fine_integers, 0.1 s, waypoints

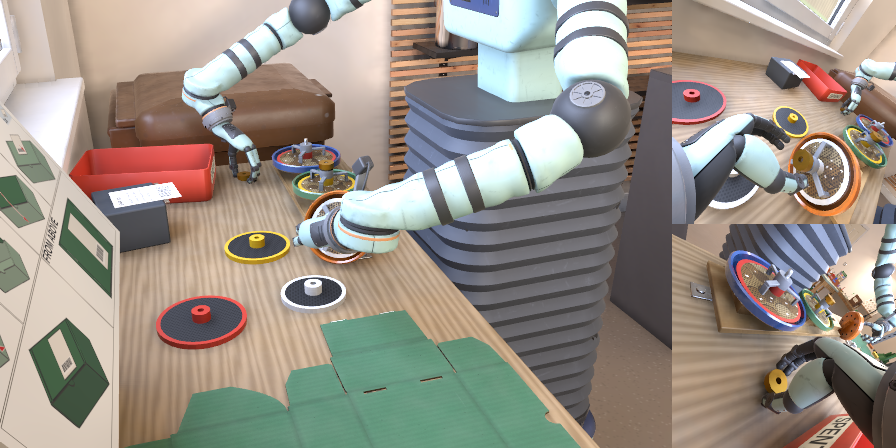R 474 -244 12, 0 0 -100, -55 83 0, 37, tips 13 15 105, 20 64 105, 5 64 105. L 417 228 87, -48 -78 -41, -87 38 31, 46, tips 12 -10 104, 20 -69 105, 6 -69 105. Base. Camera 671 1127 529, -25 -87 -42, -96 29 -2
47384,-24431,1232,-9098,30049,-60,3677,1307,1492,10508,1997,6413,10549,530,6446,10518,41747,22787,8669,12722,-15635,4305,4618,1249,-983,10440,1977,-6868,10513,562,-6854,10540,0,0,0

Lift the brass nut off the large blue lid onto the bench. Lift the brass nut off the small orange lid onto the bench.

47304,-24435,906,-9153,30009,-3,3636,1254,1465,10430,1993,6396,10555,611,6398,10546,41865,22666,8644,16734,-10773,272,4614,1254,-975,10440,1975,-6887,10513,559,-6860,10535,28,11,-2
